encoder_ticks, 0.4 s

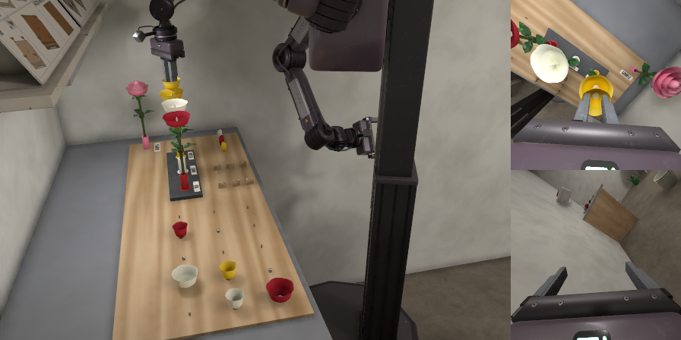R joints 37 14 -142 82 -79 14 -167, -102 -291 883, -82 -55 -18, -21 57 -79, 110. L joints 111 -3 -120 66 -70 31 32, 553 -19 1153, 0 0 -100, 80 -60 0, 21. Torso joints 903. Base. Camera 13 1258 1552, 20 -86 -46, -98 -21 -4
2465,2203,437,2979,1150,2203,152,110,3309,2016,686,2799,1251,2402,2410,21,903,0,0,2048

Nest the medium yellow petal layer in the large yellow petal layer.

2465,2203,437,2979,1150,2203,152,110,3302,2019,679,2792,1256,2400,2402,22,903,0,0,2048
